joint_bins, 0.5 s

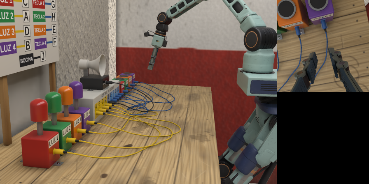R joints 57 43 29 84 -15 45 -26, 549 -349 942, 26 0 -97, -3 -100 0, 30. Torso joints 351. Base. Camera 374 1523 1205, 13 -97 -22, -99 -13 1

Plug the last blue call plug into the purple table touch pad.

163 68 145 198 153 116 114 55 128 128 128 128
